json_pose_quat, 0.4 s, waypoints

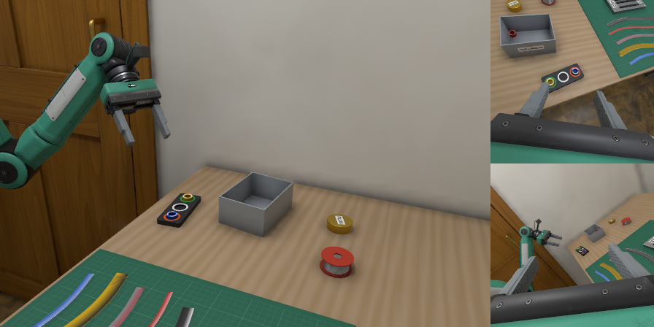R 588 -190 273, 38 92 -7, 85 -37 -38, 110. L 621 319 146, 57 -39 -72, -57 -82 0, 70. Camera 1008 -366 410, -23 89 -39, 96 26 4
{"right": {"position": [0.588, -0.190, 0.273], "rotation": [0.483, -0.674, -0.284, -0.482], "gripper": 0.110}, "left": {"position": [0.621, 0.319, 0.146], "rotation": [0.109, 0.885, -0.277, 0.358], "gripper": 0.070}}

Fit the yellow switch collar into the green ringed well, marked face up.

{"done": true}
